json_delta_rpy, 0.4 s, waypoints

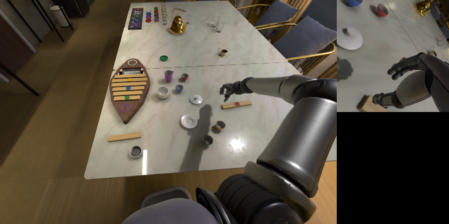R 534 -463 101, 1 0 -100, 100 -8 1, 41, tips 14 11 106, 18 65 106, 4 65 106, -8 34 55. Base. Head -15 55. Camera 120 -22 675, 55 -15 -82, -26 -97 0

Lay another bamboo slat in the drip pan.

{"arm": {"position": {"x": -0.2, "y": 0.0, "z": 0.0}, "rotation": {"roll": -0.1, "pitch": 0.0, "yaw": 0.0}, "thumb": {"thumb_x": 0.1, "thumb_y": -0.2, "thumb_z": 0.0}, "index": {"index_x": 0.0, "index_y": -0.2, "index_z": 0.0}, "middle": {"middle_x": 0.0, "middle_y": -0.5, "middle_z": -0.3}, "ring": {"ring_x": 0.2, "ring_y": 0.2, "ring_z": 0.0}}, "base": {"forward": -16.1, "left": -82.0, "turn_left": 0.6}}
